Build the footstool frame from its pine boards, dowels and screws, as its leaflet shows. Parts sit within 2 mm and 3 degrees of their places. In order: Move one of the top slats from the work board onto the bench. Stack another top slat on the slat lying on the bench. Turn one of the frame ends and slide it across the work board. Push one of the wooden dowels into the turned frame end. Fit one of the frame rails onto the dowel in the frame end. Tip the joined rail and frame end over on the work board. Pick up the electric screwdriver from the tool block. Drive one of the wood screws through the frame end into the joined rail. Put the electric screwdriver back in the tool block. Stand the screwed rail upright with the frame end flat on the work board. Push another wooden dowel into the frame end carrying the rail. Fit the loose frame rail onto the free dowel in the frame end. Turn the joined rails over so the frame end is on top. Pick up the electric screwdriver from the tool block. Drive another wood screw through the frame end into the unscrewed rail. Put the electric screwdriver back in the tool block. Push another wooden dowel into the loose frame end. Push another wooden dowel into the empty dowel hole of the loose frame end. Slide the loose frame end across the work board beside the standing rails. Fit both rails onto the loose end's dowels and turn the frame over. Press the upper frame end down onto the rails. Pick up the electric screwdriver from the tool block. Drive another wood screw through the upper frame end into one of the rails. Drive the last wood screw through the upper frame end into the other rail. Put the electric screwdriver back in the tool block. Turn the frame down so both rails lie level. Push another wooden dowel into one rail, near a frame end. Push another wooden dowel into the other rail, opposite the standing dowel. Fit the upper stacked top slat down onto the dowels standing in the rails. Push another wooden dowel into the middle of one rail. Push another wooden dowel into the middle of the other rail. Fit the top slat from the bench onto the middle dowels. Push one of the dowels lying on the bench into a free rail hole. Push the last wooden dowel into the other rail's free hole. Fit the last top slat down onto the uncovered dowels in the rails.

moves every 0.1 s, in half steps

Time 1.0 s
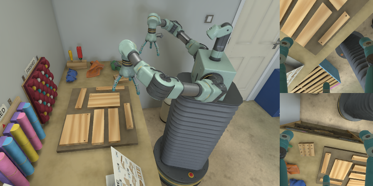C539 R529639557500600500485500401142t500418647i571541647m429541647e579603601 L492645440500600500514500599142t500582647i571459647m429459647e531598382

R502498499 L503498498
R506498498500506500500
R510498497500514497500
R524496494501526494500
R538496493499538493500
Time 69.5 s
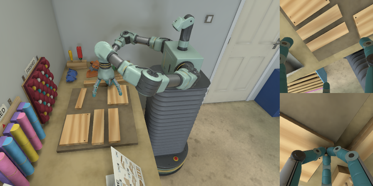C539 R448710534500600500483500599002t500490645i508505645m493505646e481626591 L464645431500600500483500599142t500582647i571459647m429459647e519598388

R504504502
R504506502
hold
R505504504
R508500501
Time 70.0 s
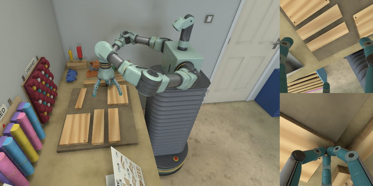C539 R449710534500600500483500599002t500490645i508505646m493505645e481626591 L465645431500600500483500599142t500582647i571459647m429459647e519598388

R510502503
R510500503
R507498499
R507500499
R504502499
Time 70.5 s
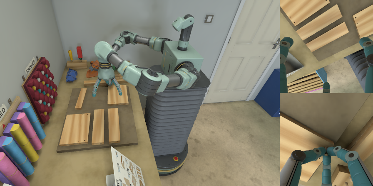C539 R449710534500600500484500599002t500490645i508505646m494505645e481626591 L465645431500600500483500599142t500582647i571459647m429459647e519598388

R503504500
hold
R503506500
R504504499
R502502496
R502502499
R501502502
Rt501510495i488491492m511491492
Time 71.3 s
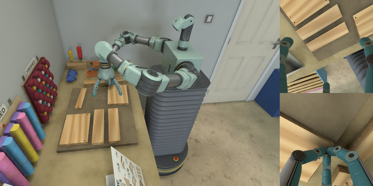C539 R449710533500600500484500599002t500490645i508505646m493505646e481626591 L465645431500600500483500599142t500582647i571459647m429459647e519598388

hold
hold
hold
R499500498
R498500497
R498498497
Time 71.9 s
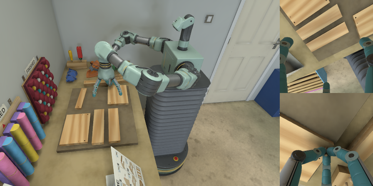C539 R449710533500600500484500599002t500490645i507505645m493505646e481626591 L465645431500600500483500599142t500582647i571459647m429459647e519598388

R496496501
R497498500
R497498500
R500496500
R500496503
R502500503
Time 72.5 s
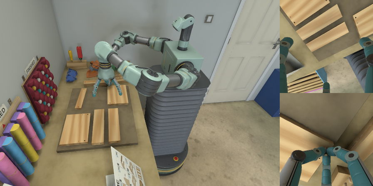C539 R448710533500600500483500599002t500490646i507505645m493505646e481626591 L465645431500600500483500599142t500582647i571459647m429459647e519598388

R504502502
R506504501
R504506502
R507506502
R507504502
R506502505t501511494m512493493
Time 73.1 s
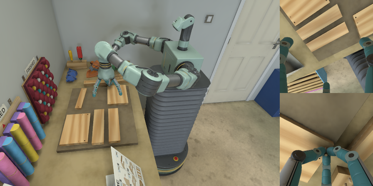C539 R448710533500600500483500599002t500490646i508505645m493504645e481626591 L465645431500600500483500599142t500582647i571459647m429459647e519598388

R505500504t501511494i489492493m511493493
R505502504
R504504502
Rt501511494i488492492
R504506502
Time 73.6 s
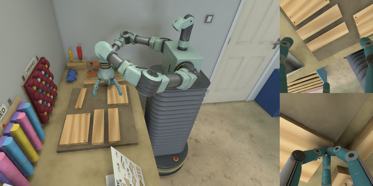C539 R448710534500600500483500599002t500490645i508505645m493505645e481626591 L465645431500600500483500599142t500582647i571459647m429459647e519598388

R505506504
R508502507
R506502505
R504504502
hold
hold
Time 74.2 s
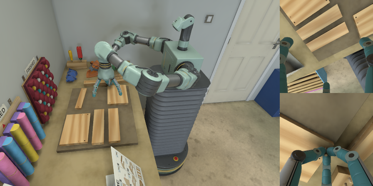C539 R448710534500600500484500599002t500490645i507505645m493505645e481626591 L465645431500600500483500599142t500582647i571459647m429459647e519598388

hold
R504504502t501511494
R506502505
R509502505
R511500507
R512498506t501511494i489492493
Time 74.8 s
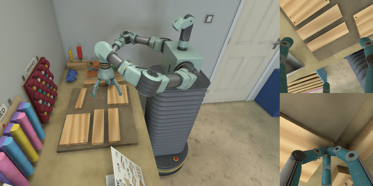C539 R448710534500600500483500599002t500490645i508505645m493505645e481626592 L464645431500600500483500599142t500582647i571459647m429459647e519598388

R507500502t501511494i488492493
R502502499t501511494
R499504498t501511494i488491492
Rt501511494
R500504500t501511494
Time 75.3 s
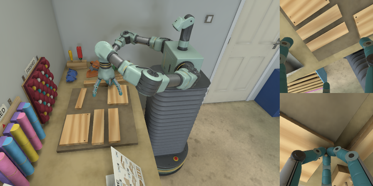C539 R449710534500600500484500599002t500490645i507505645m493505645e481626592 L465645431500600500483500599142t500582647i571459647m429459647e519598388

Rt501511494
R504502499t501511494
R503502498t501511494
R502502499t501511494i489492493
R502502499t501511494
Rt501510494
R503502500t501510494i489491493
R504500499t501510495
R505498496t501510495
R505500494t501510495
R507498492t501510495
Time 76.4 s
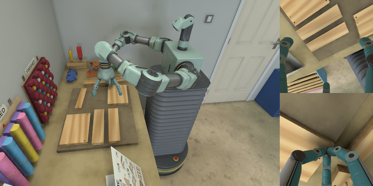C539 R449710534500600500484500599002t500490645i507505646m493505646e481626591 L464645431500600500483500599142t500582647i571459647m429459647e519598388

R505496494t501510495
R504498499t501510495
R501500502t501511494i488491492
R501502502t501511494
R501502502t501511494
R501504502t501511494
R503504500t501511494
